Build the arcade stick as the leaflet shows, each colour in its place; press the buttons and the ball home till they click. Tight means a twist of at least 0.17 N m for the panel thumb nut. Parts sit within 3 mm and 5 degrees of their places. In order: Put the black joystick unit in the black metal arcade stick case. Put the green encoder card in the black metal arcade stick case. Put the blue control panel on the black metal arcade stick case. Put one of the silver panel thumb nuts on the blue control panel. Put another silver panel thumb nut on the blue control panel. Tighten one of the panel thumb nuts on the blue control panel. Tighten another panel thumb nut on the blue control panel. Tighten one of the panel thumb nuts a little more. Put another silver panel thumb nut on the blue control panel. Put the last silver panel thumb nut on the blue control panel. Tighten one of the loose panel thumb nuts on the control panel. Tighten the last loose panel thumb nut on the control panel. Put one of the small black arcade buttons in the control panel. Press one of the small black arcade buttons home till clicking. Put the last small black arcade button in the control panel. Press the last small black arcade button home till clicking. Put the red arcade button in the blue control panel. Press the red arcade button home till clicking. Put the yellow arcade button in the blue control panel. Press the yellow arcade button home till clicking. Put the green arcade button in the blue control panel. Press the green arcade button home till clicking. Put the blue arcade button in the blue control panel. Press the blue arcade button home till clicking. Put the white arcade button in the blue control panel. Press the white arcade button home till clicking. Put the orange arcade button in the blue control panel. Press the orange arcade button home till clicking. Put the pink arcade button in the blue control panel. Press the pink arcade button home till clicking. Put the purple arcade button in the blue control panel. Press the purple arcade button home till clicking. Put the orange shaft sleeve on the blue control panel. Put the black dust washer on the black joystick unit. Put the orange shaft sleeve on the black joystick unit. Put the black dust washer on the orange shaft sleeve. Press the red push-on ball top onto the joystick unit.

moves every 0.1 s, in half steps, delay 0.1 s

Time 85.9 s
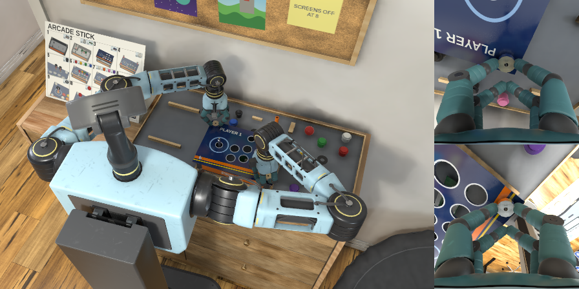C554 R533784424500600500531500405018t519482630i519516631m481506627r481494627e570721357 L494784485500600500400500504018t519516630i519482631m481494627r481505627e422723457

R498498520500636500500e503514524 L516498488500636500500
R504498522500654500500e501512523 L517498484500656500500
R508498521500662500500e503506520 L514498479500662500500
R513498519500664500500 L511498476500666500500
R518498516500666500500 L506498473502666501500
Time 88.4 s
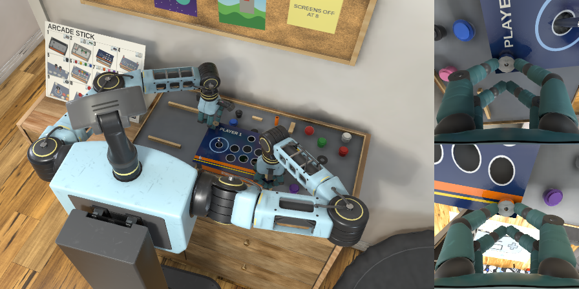C554 R536784421500600500597500477018t518483631i519516631m481506627r481494627e570717352 L490784483500600499446500416018t519517630i519483631m481494627r481505627e416722460

R487498502
hold
hold
L496496499501504498500
hold
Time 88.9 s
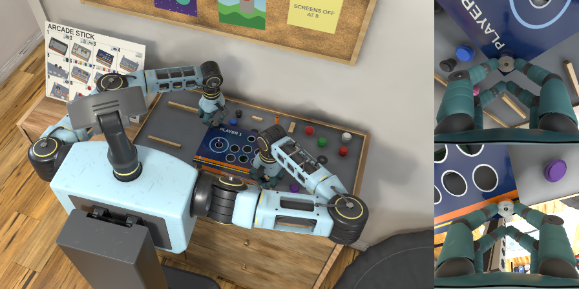C554 R534784421499600500581501441017t518482631i519516631m481506627r481494627e570719354 L491784485500600500417500445018t519516630i519483631m481494627r481505627e419722459

hold
hold
Rt500509497i500485494m500495498r500505498 Lt500490497i499516494m500506497r500494497
R497498497501494498500t500503499i500495498m500498499r500502499 L495496496500492500500t500497499i500505498m500502499r500498499
R504498495501452498500t500499500i500501500m500501500r500499500 L490496491500452500500t500501500i500499500m500499500r500501500
R511498491501406498500t500497500i500503500m500503500r500497500 L486498485500404500500t500503500i500497500m500497500r500503500
